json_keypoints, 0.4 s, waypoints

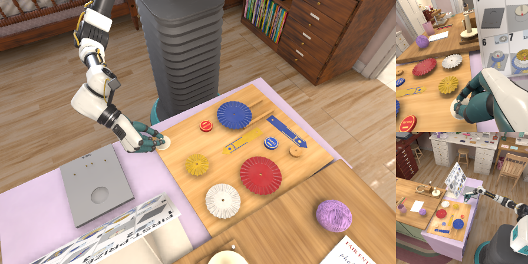R 560 -364 89, 15 75 -64, 97 -23 -3, 0, tips 15 38 124, 16 55 126, 6 44 69, -10 41 62, -21 40 56. Base. Camera 946 -437 693, -49 26 -84, 49 87 -2
{"arm": {"points": [541.2, -453.6, 166.0, 549.8, -361.4, 89.0, 569.3, -365.9, 88.3], "thumb": [15.2, 37.9, 124.2], "index": [16.4, 55.2, 125.7], "middle": [6.2, 43.8, 69.4], "ring": [-9.8, 41.0, 61.5], "little": [-21.5, 40.2, 55.6]}, "base": [0.0, 0.0, 0.000]}

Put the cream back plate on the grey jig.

{"arm": {"points": [528.4, -602.9, 141.2, 577.5, -524.8, 63.8, 592.8, -537.9, 63.0], "thumb": [15.1, 41.9, 123.1], "index": [16.2, 51.8, 124.5], "middle": [6.2, 43.8, 69.3], "ring": [-9.8, 41.0, 61.4], "little": [-21.2, 40.2, 55.5]}, "base": [0.0, -0.1, 0.000]}
